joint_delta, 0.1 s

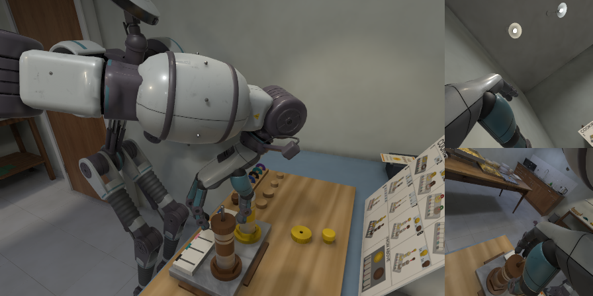R joints 133 46 -114 98 109 -111 -162, 645 -317 188, 0 -1 -100, -85 -52 1, 59, tips 21 18 154, 34 97 155, 9 98 155. L joints -9 13 17 141 12 21 5, 477 313 249, 100 -1 -2, -2 9 -100, 119, tips 21 14 152, 30 -130 154, 6 -130 154. Torso joints 421. Base. Camera 876 -690 543, -47 79 -40, 87 49 -5

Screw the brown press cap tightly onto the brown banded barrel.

R500501501500502500503490t500505500i500494500m500495500 Lt500500500i500500500m500500500 B500500500
